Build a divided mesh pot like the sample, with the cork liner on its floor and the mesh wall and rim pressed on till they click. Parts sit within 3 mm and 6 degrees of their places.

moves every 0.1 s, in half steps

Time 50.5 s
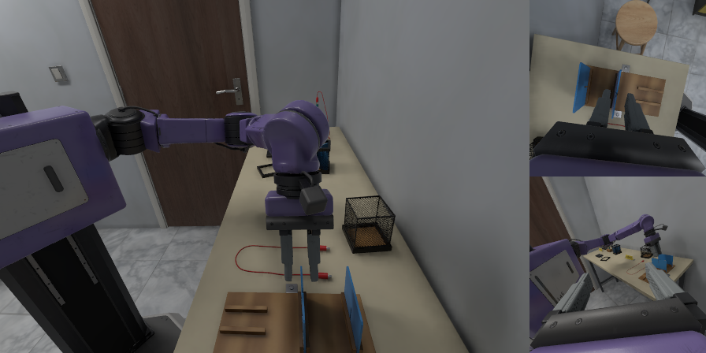C528 R397535282566507575575504434094e282554257 L507580318497594466400500509027e480549414

L500548494499500502500
L500558494499500502493
L500554494
L500540496500500500493
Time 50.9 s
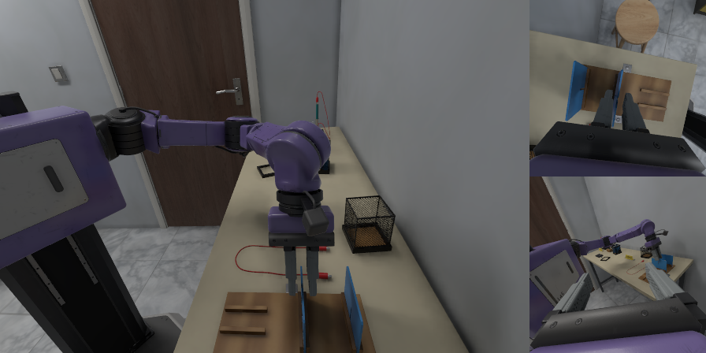C528 R397535282566507575575505434094e282554257 L507588317496594466400499509020e480552413

L500524496
L499512497500500500495
hold
L500502500500500500497
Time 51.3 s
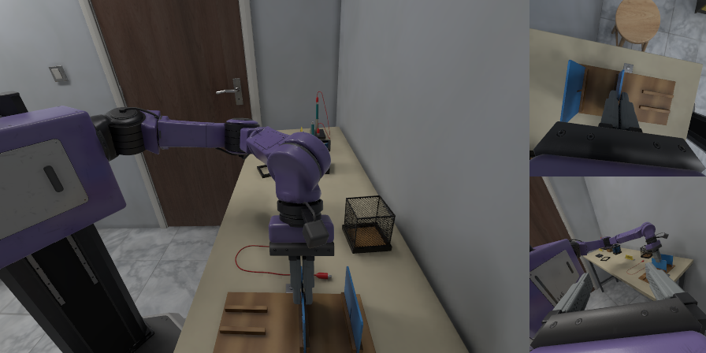C528 R397535282566507575575504434094e282554257 L507591317496594466400499509007e480553413

hold
L500500500500500500497
hold
hold
L500500500500500500504
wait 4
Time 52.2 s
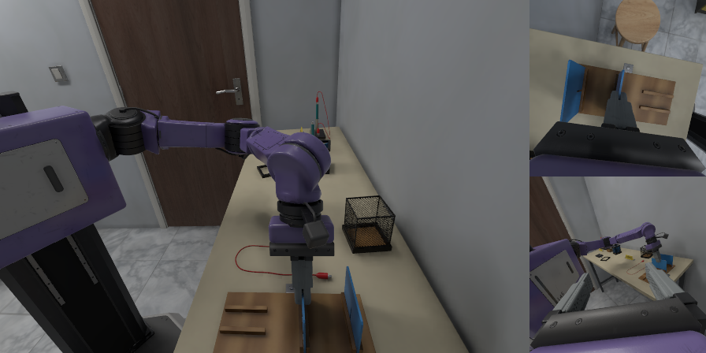C528 R397535282566507575575504434094e282554257 L507592317496594466400499509002e480553413

L500484500
L501466503
L506436507500492500500
L513412516500482500500e503474503
